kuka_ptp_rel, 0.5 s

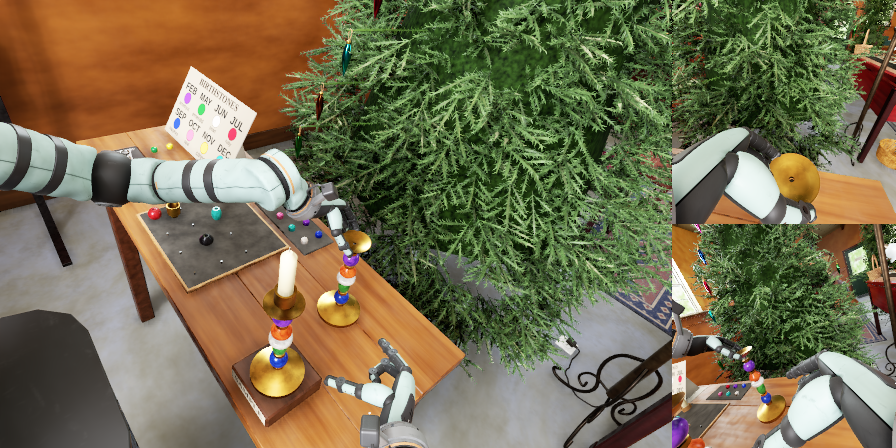R joints 4 40 -9 111 98 -49 44, 432 -174 184, 0 93 -37, 100 0 0, 61, tips 13 -11 103, 13 89 104, 5 36 63. L joints 48 20 -40 92 43 -85 128, 574 2 198, 25 -64 -73, -86 -49 14, 32, tips 14 -7 105, 12 -68 105, 5 -37 57. Torso joints 360. Base. Camera 172 -323 662, 56 52 -64, 76 -63 15

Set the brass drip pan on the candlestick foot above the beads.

R: PTP_REL {A1 -0.01, A2 0.00, A3 -0.01, A4 0.06, A5 -0.08, A6 0.01, A7 0.07}
R: GRIP(60.4)
L: PTP_REL {A1 -0.57, A2 -0.03, A3 -0.29, A4 -0.15, A5 -0.76, A6 0.83, A7 -0.17}
L: GRIP(17.4)
